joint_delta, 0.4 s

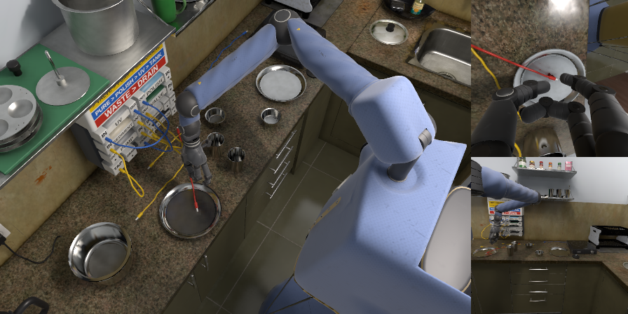R joints 88 30 -106 104 -65 8 0, 669 -33 123, -19 21 -96, -93 27 24, 0, tips 0 -10 169, 15 28 178, -15 -25 119. Torso joints 855. Base. Camera 107 567 1502, 30 -47 -83, -84 -54 0

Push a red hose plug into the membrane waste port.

R507387455397447590272500t500501500i500501500m500500500 B500500500
